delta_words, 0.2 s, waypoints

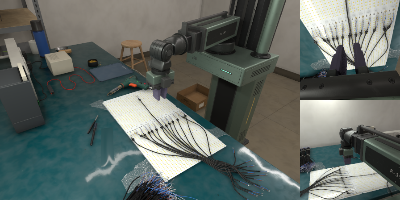R 40 428 689, 0 100 0, 86 0 51, 18. Camera 575, 0 55 84, 100 0 0

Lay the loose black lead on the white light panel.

R up 28
